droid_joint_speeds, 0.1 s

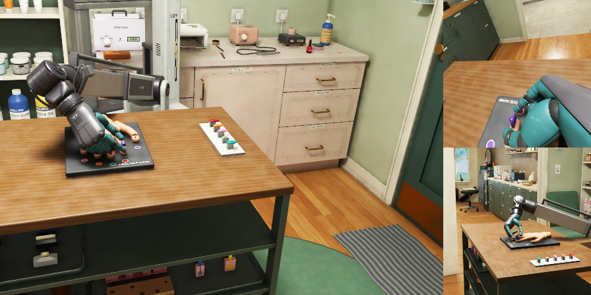R joints 48 109 294 46 -98 6, 656 -422 56, 6 76 -65, 90 -33 -30, 13, tips 15 25 122, 15 70 123, 7 36 86, -8 32 78, -18 32 70. Torso joints 300. Camera 1547 -851 524, -68 59 -44, 63 78 6

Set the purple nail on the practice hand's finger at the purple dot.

[0.00, -0.01, -0.004, 0.00, 0.01, -0.01, 0.86, 0.000, 0.000, 0.000, 0.000, 0.000, 0.000, 0.000, 0.000, 0.000, 0.000, 0.000, 0.000, 0.000, 0.000, 0.000, 0.000]
